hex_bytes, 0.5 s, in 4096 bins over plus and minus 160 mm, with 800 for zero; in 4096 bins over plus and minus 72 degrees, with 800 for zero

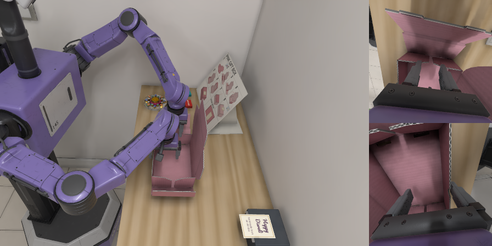R -7 784 652, 0 98 18, -100 0 -3, 94. L 27 762 755, 1 100 0, 100 -1 3, 45. Base. Camera 840, 6 68 73, 100 -10 0

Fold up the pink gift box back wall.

99979D3328747DBA7B0127FF7FC80280080080084A800800800
